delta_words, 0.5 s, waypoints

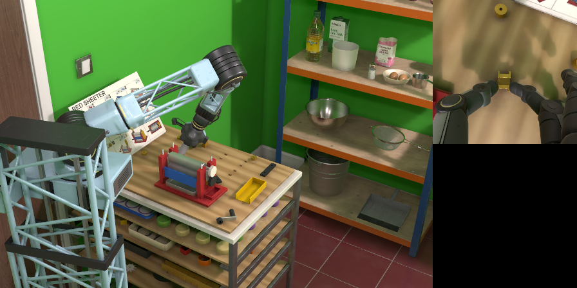R -154 1309 2126, -44 88 20, 30 -7 95, 18, tips 0 -23 175, 30 101 174, 0 18 178, -30 101 173. Base. Camera 1347, 0 51 86, 100 0 0

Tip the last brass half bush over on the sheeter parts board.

R right 1 up 35 near 1 tipnear 5 cw 2 tipright 8 close 15t500506498i500497502m500493498r500493503 B500500500
